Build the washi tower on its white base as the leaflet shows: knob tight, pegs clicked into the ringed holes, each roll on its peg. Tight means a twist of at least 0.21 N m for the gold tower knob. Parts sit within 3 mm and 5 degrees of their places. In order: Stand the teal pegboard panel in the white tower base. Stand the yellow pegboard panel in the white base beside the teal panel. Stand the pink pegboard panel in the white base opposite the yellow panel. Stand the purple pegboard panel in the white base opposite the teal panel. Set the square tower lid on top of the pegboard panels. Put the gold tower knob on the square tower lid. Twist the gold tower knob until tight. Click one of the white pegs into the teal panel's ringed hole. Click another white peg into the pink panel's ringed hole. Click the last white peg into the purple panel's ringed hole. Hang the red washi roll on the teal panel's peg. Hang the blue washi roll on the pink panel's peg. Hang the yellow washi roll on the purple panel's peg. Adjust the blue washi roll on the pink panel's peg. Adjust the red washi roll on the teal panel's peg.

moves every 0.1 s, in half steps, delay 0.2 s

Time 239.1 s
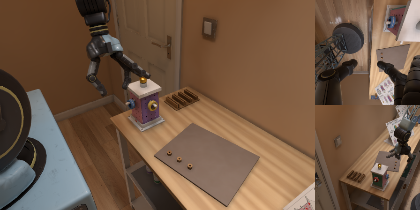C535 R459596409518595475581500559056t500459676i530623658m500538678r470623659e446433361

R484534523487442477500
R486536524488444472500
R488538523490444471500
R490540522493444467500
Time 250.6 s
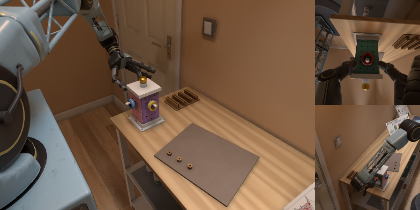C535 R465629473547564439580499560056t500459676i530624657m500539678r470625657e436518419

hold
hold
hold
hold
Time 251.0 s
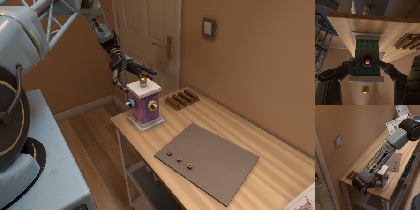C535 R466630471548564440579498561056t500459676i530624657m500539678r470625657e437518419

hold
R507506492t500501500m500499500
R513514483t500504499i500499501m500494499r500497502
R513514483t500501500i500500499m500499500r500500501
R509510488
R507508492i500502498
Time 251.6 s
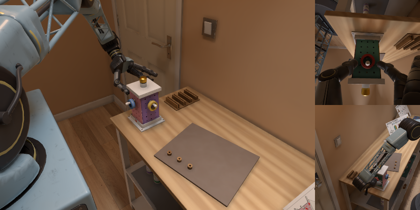C535 R467632469548564440579498561052t500461676i530624658m500536678r470623658e437517419

R507508492i500505496r500501499
R507506492i500505496
R506504494
hold
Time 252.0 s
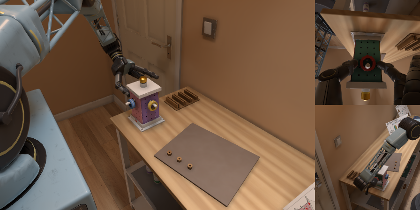C535 R469634467548564440579498561054t500460676i530623658m500537678r470624657e438516419

R502500499
Rt500502500i500501499m500499500
Rt500505500m500495500
Rt500509500m500492500
Rt500511500m500489500
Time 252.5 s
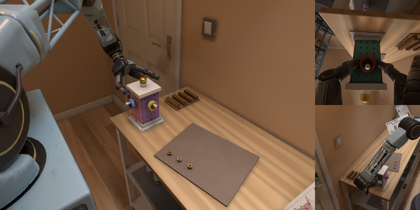C535 R469635467548564440579498561053t500461676i530623658m500537678r470625657e439516419

Rt500501500m500498500
Rt500503499i500499500m500494499r500497503
Rt500506498i500496503m500489497r500494505
Rt500509497i500492506m500487496r500493506
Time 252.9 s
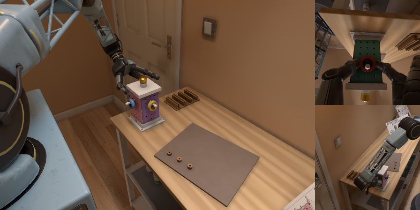C535 R469635467548564440579498561041t500467676i530623658m500531678r470625657e439516419

Ri500493506r500492506
Rt500510498i500495504m500487497r500492506
Ri500497502r500492506
Rr500492505
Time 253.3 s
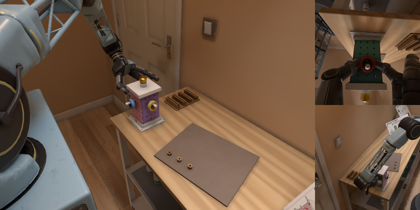C535 R469635467548564440579498561038t500468675i530611668m500529678r470617663e439516419

Rm500487496r500492505
Rt500508498i500498501r500492505
Ri500497502m500486496r500492505
Ri500496502r500492505
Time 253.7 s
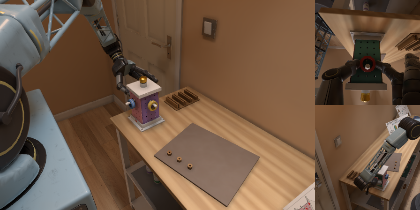C535 R469635467548564440579498561038t500469676i530609670m500530678r470607669e439516419

Ri500496502r500492504
hold
R501500497i500496502
R502498496i500496502r500497501
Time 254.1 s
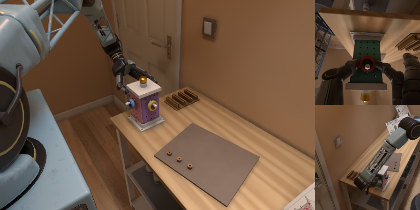C535 R469635467548564440579498561037t500469676i530604672m500529678r470598675e439516419

R502498496
Ri500496502
R501500497
hold
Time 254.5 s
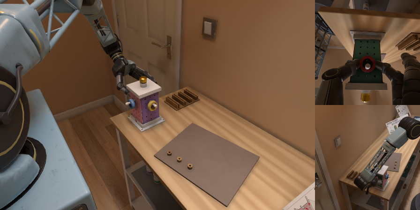C535 R469635466548564440579498561037t500469676i530600674m500529678r470595676e439516419

Ri500498501
Rt500506498m500490497
Rt500502499i500499500m500497499
Rt500499500i500501500m500501500
hold
Rt500499500
Rt500499500m500501500
Rt500497500m500503500
Rt500493500i500508495m500507500r500510495
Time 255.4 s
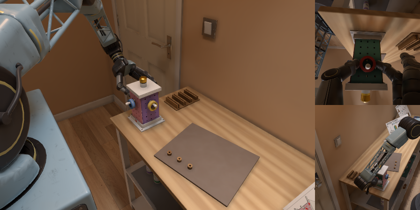C535 R470635466548564440579498561041t500467676i530599675m500531678r470594676e439515419

Ri500517489r500517491
Ri500518488m500504500r500517491
Rt500498500i500517487m500501500r500516490
Ri500512491r500514489
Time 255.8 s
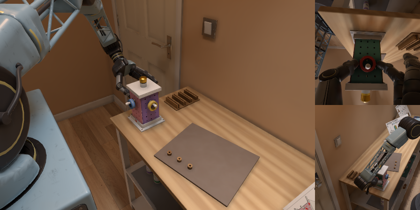C535 R470635466548564440579498561053t500461676i530608669m500537678r470605671e439515419

Ri500508493r500512491
Rr500508493
Ri500501499
Ri500505496
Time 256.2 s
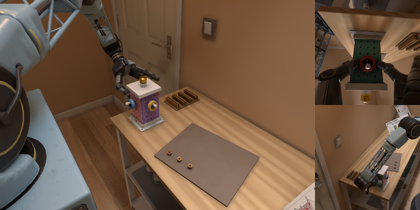C535 R470635466548564440579498561054t500460676i530623658m500538678r470623659e439515419

Ri500505496r500505496
Rr500505496
hold
hold
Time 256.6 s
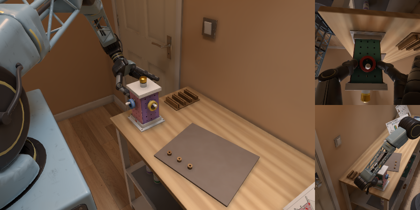C535 R470635466548564440579498561054t500460676i530625657m500538678r470621660e439515419

R496494505
R490488510
R487484514
R485480518
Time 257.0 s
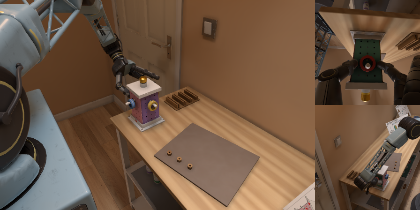C535 R469634467548564440579498561054t500460676i530623658m500538678r470624657e439516419

R480476525
R473468534502500499500t500498500m500502500
R465452543506500503500t500495500m500505500
R463440547512500509500t500491500m500508500e498474497
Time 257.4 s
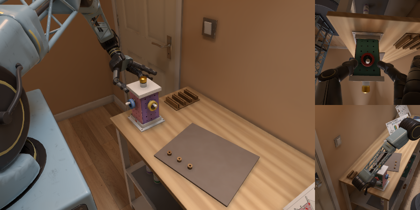C535 R465629471548564440579498561054t500460676i530623658m500538678r470625657e437516419

R468440541513500511500t500491500m500509500e503466494
R477452532511500507500t500493500e506472494
R483468522508500507500e503480498
R490478515
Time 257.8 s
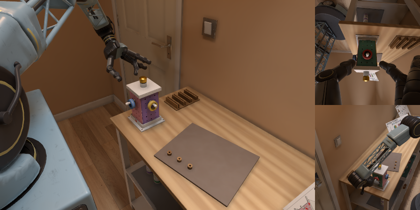C535 R458618481544571445579498561070t500453676i530623658m500546678r470625657e435512418

R495488507504502502500
hold
R500500500500500500500
R501500497
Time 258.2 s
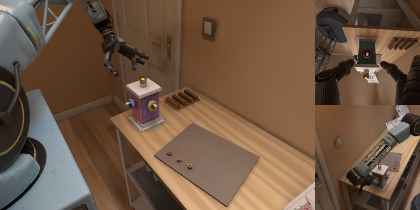C535 R456614484542574448580497560074t500450676i530623658m500548678r470625657e436509417

hold
hold
hold
hold
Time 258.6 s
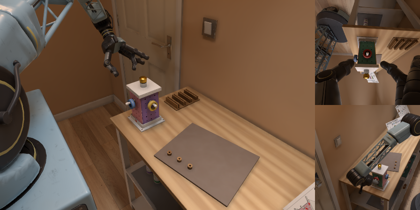C535 R456614484542574447580498560074t500450676i530623658m500548678r470625657e436509417

hold
hold
hold
hold
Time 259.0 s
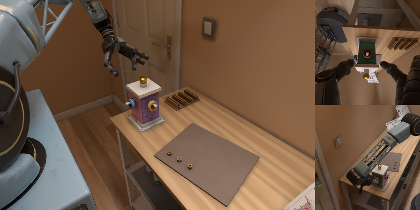C535 R456614484542574447580498560074t500450676i530623658m500548678r470625657e436509417

hold
hold
hold
hold
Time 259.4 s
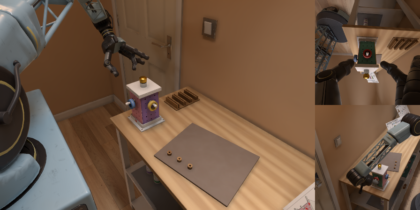C535 R456614484542574447580498560074t500450676i530623658m500548678r470625657e436509417

done
